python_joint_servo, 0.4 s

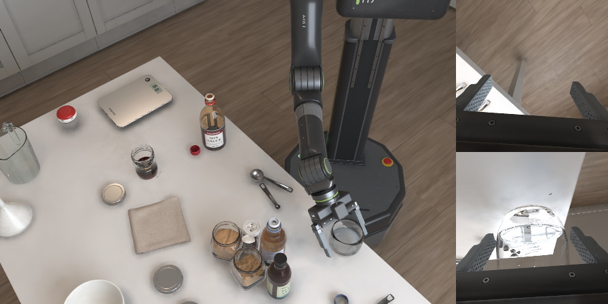R joints 22 -3 65 29 -50 -46, 632 -81 37, 54 45 -71, -64 77 0, 105. L joints 46 10 65 12 -110 7, 641 235 195, 0 0 -100, 0 100 0, 110. Torso joints 806. Camera 1276 -253 1168, -62 -12 -77, -13 99 -5
right.servo_j([0.380, -0.052, 1.129, 0.503, -0.871, -0.800])
right.gripper.move(0.105)
left.servo_j([0.806, 0.179, 1.135, 0.212, -1.920, 0.127])
left.gripper.move(0.110)
torso.move(0.806)

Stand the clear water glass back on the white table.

right.servo_j([0.368, -0.051, 1.155, 0.500, -0.886, -0.795])
right.gripper.move(0.110)
